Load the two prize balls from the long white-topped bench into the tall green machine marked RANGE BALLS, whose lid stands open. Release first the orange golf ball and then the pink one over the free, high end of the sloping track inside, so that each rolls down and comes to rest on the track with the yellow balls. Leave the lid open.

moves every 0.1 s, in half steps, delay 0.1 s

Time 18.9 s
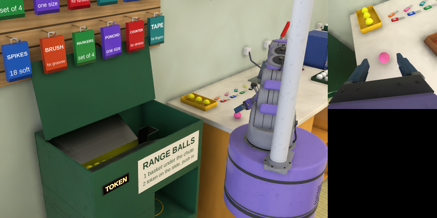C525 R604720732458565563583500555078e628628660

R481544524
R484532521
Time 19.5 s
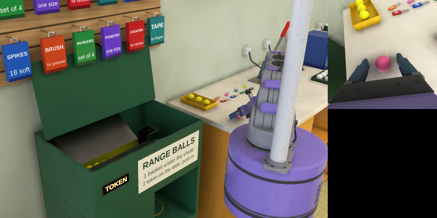C525 R600730737458565563584500555078e625638663

R501496497500500500460
R499498498500500500460
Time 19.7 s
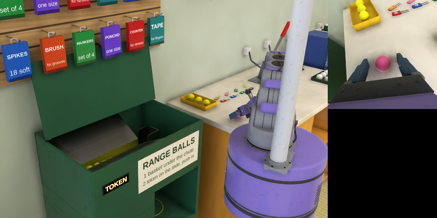C525 R600730738458565563584500555071e625638663

R501496497500500500460
R500496496500500500461
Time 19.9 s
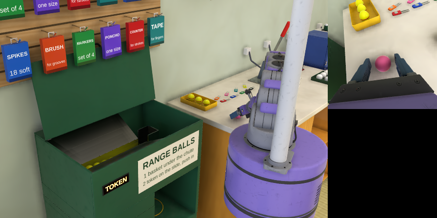C525 R600730738458565563584500555058e625638663

hold
hold
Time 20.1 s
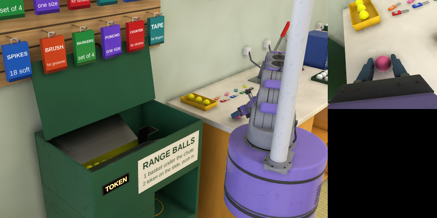C525 R600730737458565563584500555042e625638663

hold
hold
